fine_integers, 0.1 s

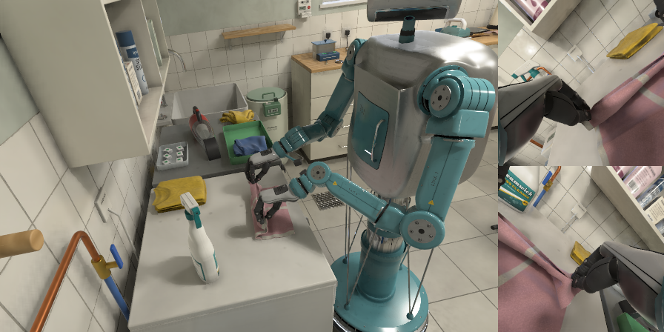R 503 -85 918, 40 0 -92, 92 1 40, 0, tips 13 37 125, 21 45 124, 8 49 125. L 499 126 920, 40 1 -92, -92 -2 -40, 0, tips 16 -37 125, 21 -50 126, 5 -49 126. Base. Camera 562 820 1555, -5 -84 -53, -99 12 -10
50262,-8499,91846,19844,20100,4146,0,1262,3657,12480,2093,4470,12367,811,4911,12527,49910,12577,92019,-20141,19722,-4056,0,1569,-3703,12529,2098,-5024,12560,500,-4899,12608,0,0,0

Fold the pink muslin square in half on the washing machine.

50085,-8543,91964,19690,19938,4415,0,1895,7056,10836,1813,2663,11338,523,3857,11955,49730,12522,92036,-20031,19584,-4361,0,1902,-7288,10761,1858,-2694,11338,498,-3558,11825,2,-2,0
